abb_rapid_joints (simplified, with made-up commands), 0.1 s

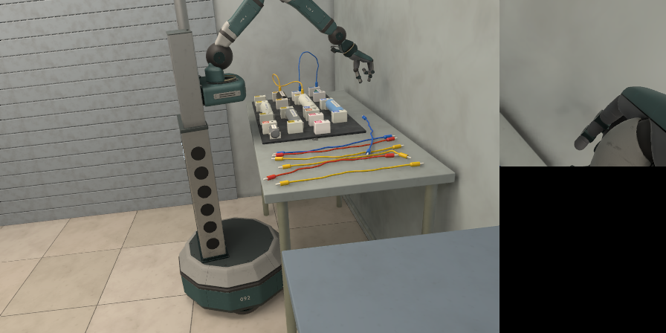R joints 9 36 99 5 -7, 684 -91 998, 5 -8 -100, 100 -6 6, 12, tips 15 28 124, 15 67 126, 7 44 74. Torso joints 686. Base. Camera -169 -1700 1371, 16 91 -39, 97 -22 -10
MoveAbsJ [9.3,35.6,99.2,4.7,-7.0], v10, fine, tool0;
g_MoveTo 12.3;
Set_thumb [14.8,27.8,124.5];
Set_index [15.0,66.6,126.1];
Set_middle [6.7,43.6,74.2];
Set_torso [686.1];
Set_base [0.0,0.0,0.0];

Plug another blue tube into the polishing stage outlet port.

MoveAbsJ [10.2,41.5,97.9,0.9,-5.1], v300, fine, tool0;
g_MoveTo 12.0;
Set_thumb [15.4,27.8,124.1];
Set_index [14.9,66.7,126.1];
Set_middle [6.5,44.0,73.9];
